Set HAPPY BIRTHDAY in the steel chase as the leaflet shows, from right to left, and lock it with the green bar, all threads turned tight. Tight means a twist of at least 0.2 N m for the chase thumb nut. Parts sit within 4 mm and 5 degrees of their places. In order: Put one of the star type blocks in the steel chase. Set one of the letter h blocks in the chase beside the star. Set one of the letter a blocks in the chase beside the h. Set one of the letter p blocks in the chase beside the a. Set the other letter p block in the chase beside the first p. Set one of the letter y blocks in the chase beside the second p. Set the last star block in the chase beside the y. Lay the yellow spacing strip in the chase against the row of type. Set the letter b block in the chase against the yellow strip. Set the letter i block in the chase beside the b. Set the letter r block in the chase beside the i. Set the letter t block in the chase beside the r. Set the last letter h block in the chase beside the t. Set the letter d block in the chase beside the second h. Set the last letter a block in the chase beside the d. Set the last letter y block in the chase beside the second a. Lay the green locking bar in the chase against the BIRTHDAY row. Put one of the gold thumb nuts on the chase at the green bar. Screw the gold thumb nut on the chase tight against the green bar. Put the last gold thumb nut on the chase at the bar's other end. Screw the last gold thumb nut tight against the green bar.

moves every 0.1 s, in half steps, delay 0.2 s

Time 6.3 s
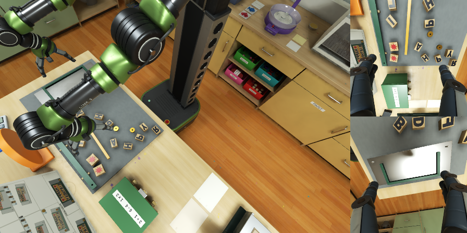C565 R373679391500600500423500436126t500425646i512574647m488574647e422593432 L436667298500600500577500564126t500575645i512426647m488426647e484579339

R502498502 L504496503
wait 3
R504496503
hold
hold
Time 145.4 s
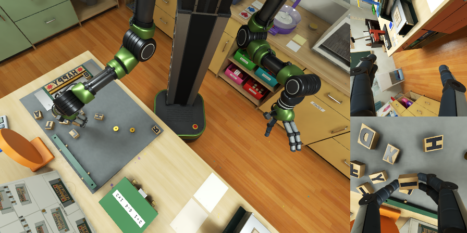C565 R400701332500600500596500473035t500474645i512526647m488526646e476630386 L622657301516562423489579561126t500575645i512426647m488426647e598632415

R480500644500532502500
R480498644502532502500
R482498643502532500500
R482498643502532500500
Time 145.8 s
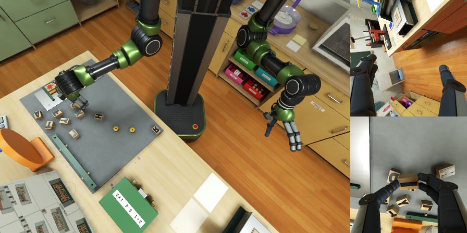C565 R396702356500600499589500455035t500474645i512526647m488526646e482632396 L622657301516562423489579561126t500575645i512426647m488426647e598632415

R481500639502530500500
R481500633502528502500
R483500617502526502500
R488500594502522502500
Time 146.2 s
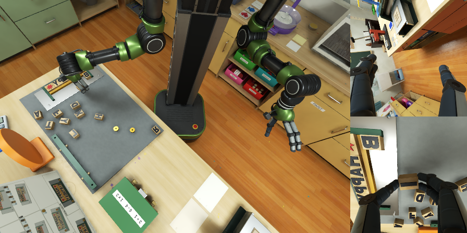C565 R393702381500600499580499439035t500474645i512526647m488526646e486632400 L622657301516562423489579561126t500575645i512426647m488426647e598632415

R492502566502514500500
R496500535
hold
hold
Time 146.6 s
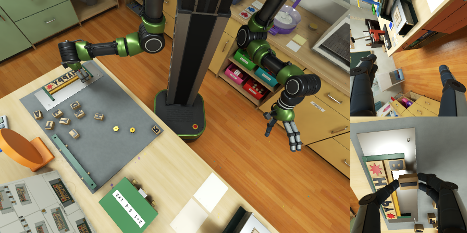C565 R390702396500600500572500430035t500474645i512526647m488526646e487632401 L622657301516562423489579561126t500575645i512426647m488426647e598632415

hold
R500508502498500500500
R498518502496500501500
R498526502
R500528502
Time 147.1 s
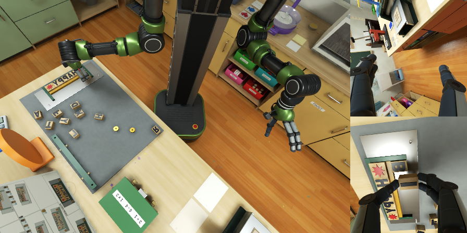C565 R390702397500600500572500430035t500474645i512526647m488526646e486632401 L622657301516562423489579561126t500575645i512426647m488426647e598632415

R500526500498500500500
R500524500
R500516500
R502512502
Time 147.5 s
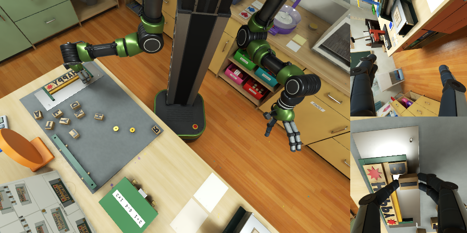C565 R390707397500600498571499430035t500474645i512526647m488526646e485632401 L622657301516562423489579561126t500575645i512426647m488426647e598632415

R502510504
R503508506
R505506505
R505504505
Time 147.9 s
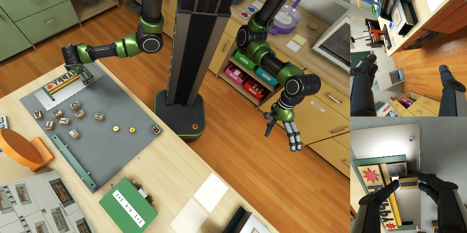C565 R390710397500600498571498430035t500474645i512526647m488526646e485632401 L622657301516562423489579561126t500575645i512426647m488426647e598632415

hold
R504502503
hold
hold
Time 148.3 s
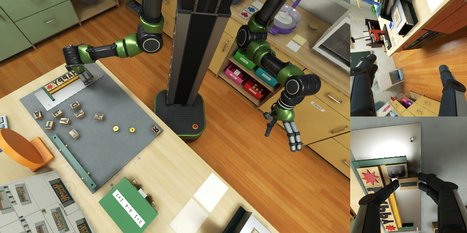C565 R390711397500600498572499430035t500474645i512526647m488526646e485632401 L622657301516562423489579561126t500575645i512426647m488426647e598632415

hold
Rt500505499i500495499m500496499
Rt500499500i500499500m500499500
Rt500498500i500502500m500502500
Rt500498500i500503500m500503500
Rt500497500i500504500m500504500
hold
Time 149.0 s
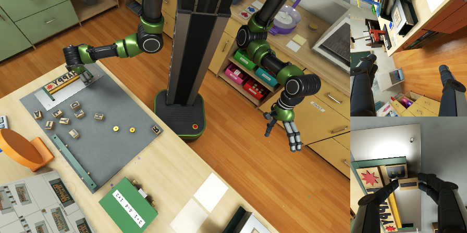C565 R391711397500600498571499430038t500472645i512527647m488527647e485632401 L622657301516562423489579561126t500575645i512426647m488426647e598632415

hold
hold
R500498500505500505500t500499500i500501500
R502496500516500514500
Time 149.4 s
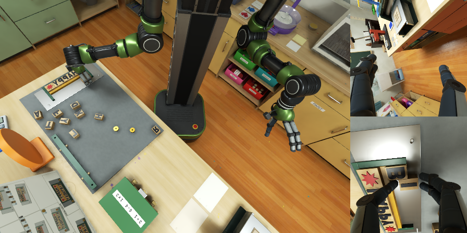C565 R391711398500600498571499430044t500469645i512530647m488530647e485632401 L622657301516562423489579561126t500575645i512426647m488426647e598632415

R502494498525502523500
R502492498530502528500
R498492502528500527500
R491494509523500521500
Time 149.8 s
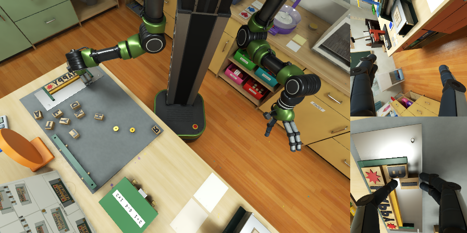C565 R390710397491599508571512430045t500468645i512531647m488531647e487632401 L622657301516562423489579561126t500575645i512426647m488426647e598632415

R486496516514500514500
R484496518
R486498518
R488498514
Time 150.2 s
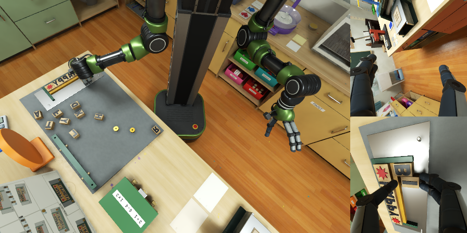C565 R389709399480596519568528433045t500468645i512531647m488531647e489632402 L622657301516562423489579561126t500575645i512426647m488426647e598632415

R493500509
hold
hold
R498498502
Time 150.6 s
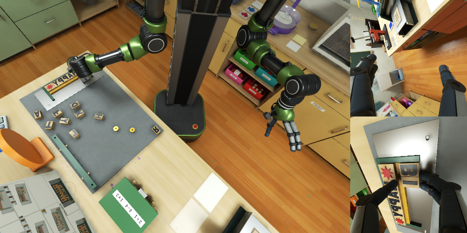C565 R387709401479596520568529433046t500468645i512531647m488531647e488632401 L622657301516562423489579561126t500575645i512426647m488426647e598632415

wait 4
Ri500499499
R500500502
Rm500499500
hold
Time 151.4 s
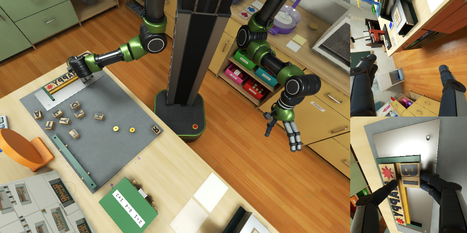C565 R386709401479596520568529433046t500468645i512532647m488532647e488632401 L622657301516562423489579561126t500575645i512426647m488426647e598632415

Ri500498500
hold
Rm500498500
R504496498
R507492493
R509478493
R511466493500502500500i500500501m500501500
R519462488500510500500i500501500m500501500
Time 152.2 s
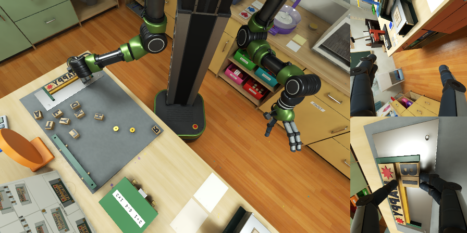C565 R387709400479596520568529433045t500468645i512530646m488530647e488632401 L622657301516562423489579561126t500575645i512426647m488426647e598632415

R534470480498524496500i500501500
R552480465491544493500
R570488451481562490500
R587494441468576490500
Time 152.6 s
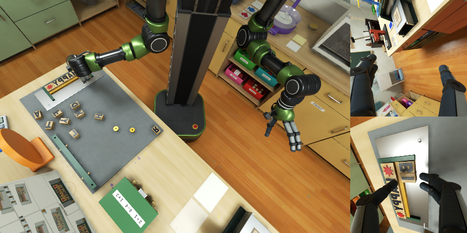C565 R390703398480596521564529429045t500468645i512531647m488531647e491632402 L622657301516562423489579561126t500575645i512426647m488426647e598632415

R599496435459584493500
R607498434454588504500
R608496432454588516500
R612496431458588519500
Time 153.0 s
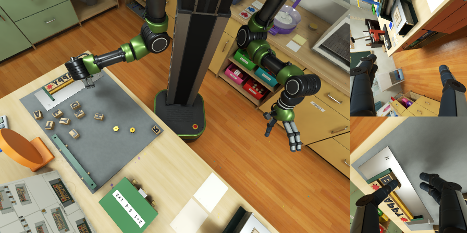C565 R404702389491599511531513406046t500468645i512531646m488531647e491632402 L622657301516562423489579561126t500575645i512426647m488426647e598632415

R614494431460590517500
R614494429463592507500
R616494427461594497500
R613496425462594485500
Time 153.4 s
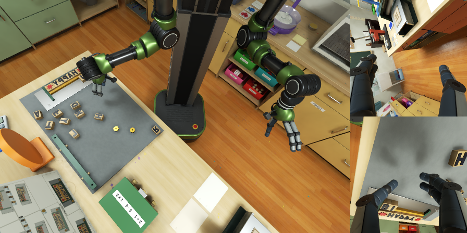C565 R422701376481598492479488403046t500468645i512531646m488531647e501631409 L622657301516562423489579561126t500575645i512426647m488426647e598632415

R615498425463594477500
R615500423468594468500
R613502423473592463500
R611504423485592460500
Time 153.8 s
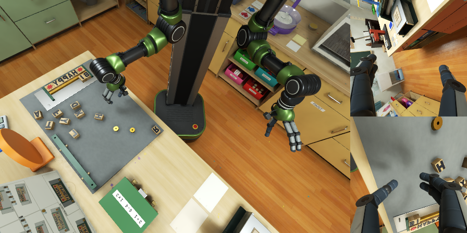C565 R442701363478596483431472433046t500468645i512531646m488531647e507630416 L622657301516562423489579561126t500575645i512426647m488426647e598632415

R608506426495590460500
R604506426507588463500
R600506429514586468500
R600502429517586476500
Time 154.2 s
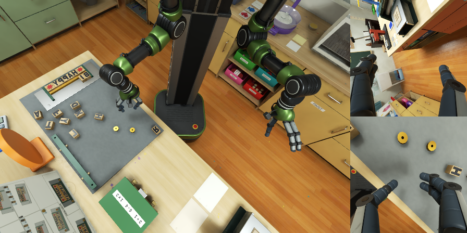C565 R461701349488598483403485483046t500468645i512531646m488531647e506629420 L622657301516562423489579561126t500575645i512426647m488426647e598632415

R602502431516588482500
R600500433510586487500
R595500438505580491500
R578502448499566496500
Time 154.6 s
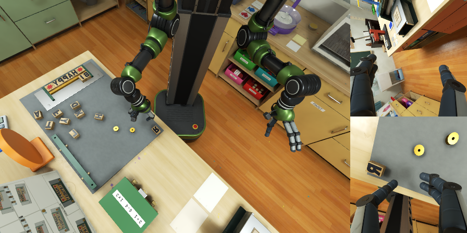C565 R479702337496600497406498533046t500468645i512531646m488531647e499630422 L622657301516562423489579561126t500575645i512426647m488426647e598632415

R559502460498550498500
R535502475496530499500
hold
hold
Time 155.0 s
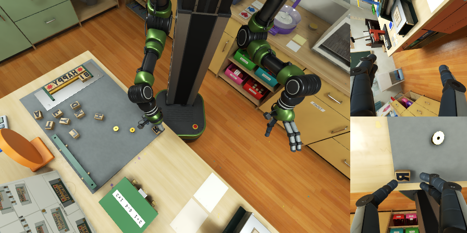C565 R493703328499600501427498568046t500468645i512531646m488531647e493630423 L622657301516562423489579561126t500575645i512426647m488426647e598632415

hold
hold
R500510502
R500522502
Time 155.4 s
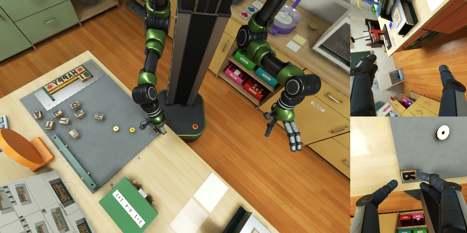C565 R495703326499600500431500572046t500468645i512531646m488531647e493630423 L622657301516562423489579561126t500575645i512426647m488426647e598632415

R500534502
R500536502
R498534502
R498530502
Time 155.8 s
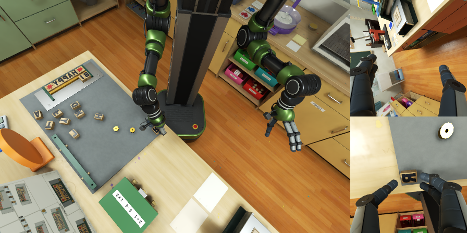C565 R495707326500600500431500572046t500468645i512531646m488531647e492630423 L622657301516562423489579561126t500575645i512426647m488426647e598632415

R500522502
R500516502
hold
hold
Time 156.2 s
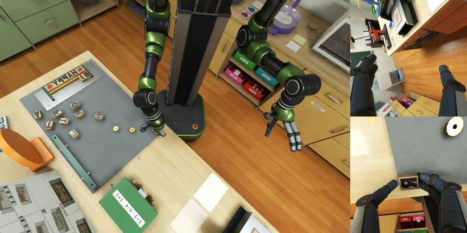C565 R495712326499600500431500572046t500468645i512531646m488531647e492630421 L622657301516562423489579561126t500575645i512426647m488426647e598632415

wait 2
Rt500505500i500495500m500495500
hold
Ri500495500m500495500
Rt500504500i500495500m500495500
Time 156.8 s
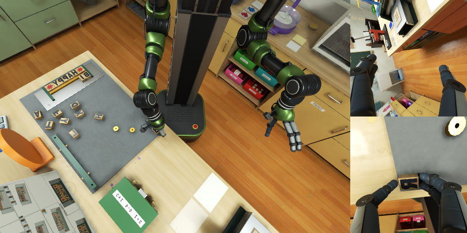C565 R495713326499600500431500572044t500469645i512530647m488530647e492630421 L622657301516562423489579561126t500575645i512426647m488426647e598632415

Rt500501500i500499500m500499500
Rt500506499i500496499m500496499
Rt500510497i500493498m500493498
Rt500511497i500492498m500492498
R500494502t500511497i500491498m500491498
R500486502
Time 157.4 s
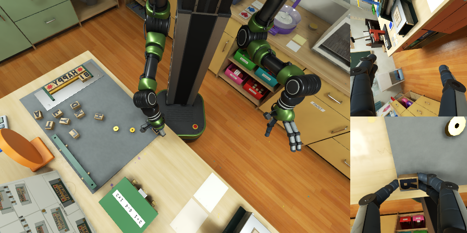C565 R495713326499600500431500572036t500473645i512526647m488526647e492630421 L622657301516562423489579561126t500575645i512426647m488426647e598632415

R500474502
R500462502
R493456505500494500500
R481458512500486500500
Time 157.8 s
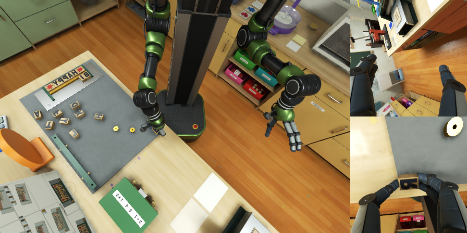C565 R495711326499600500431500572035t500474645i512526647m488526647e492630422 L622657301516562423489579561126t500575645i512426647m488426647e598632415

R463466525500470500500
R442476536500452500500
R421486548496434501500
R406494556492422503500
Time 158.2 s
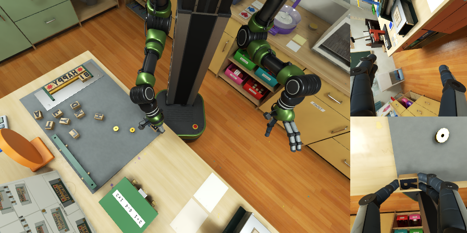C565 R492704328499600500425500567035t500474645i512526647m488526647e494630423 L622657301516562423489579561126t500575645i512426647m488426647e598632415

R399496563485416510500
R399496563480416517500
R401494565479418525500
R402494567484416532500
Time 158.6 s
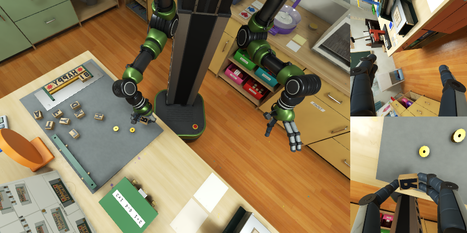C565 R477702337499600494405500530035t500474645i512526647m488526647e500630421 L622657301516562423489579561126t500575645i512426647m488426647e598632415

R398494567493414537500
R394496570503412540500
R390498570515410538500
R386500571525410535500
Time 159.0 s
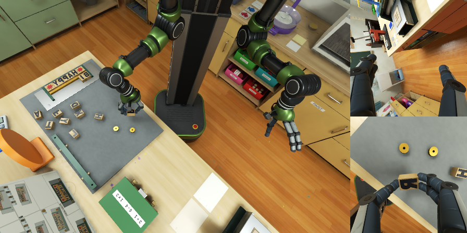C565 R460701347489597479403485481035t500474645i512526647m488526647e505629419 L622657301516562423489579561126t500575645i512426647m488426647e598632415

R384500569530410532500
R384500569536410528500
R384500569537408520500
R384502569539408509500
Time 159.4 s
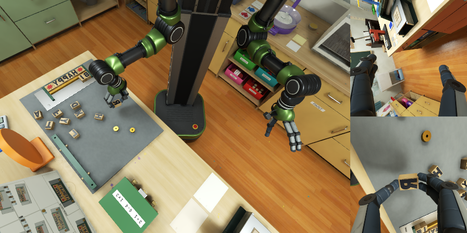C565 R440701359480596480431472433035t500474645i512526647m488526647e504630414 L622657301516562423489579561126t500575645i512426647m488426647e598632415

R384502567538408497500
R384504567536410485500
R384504567530408480500
R382504567524406481500
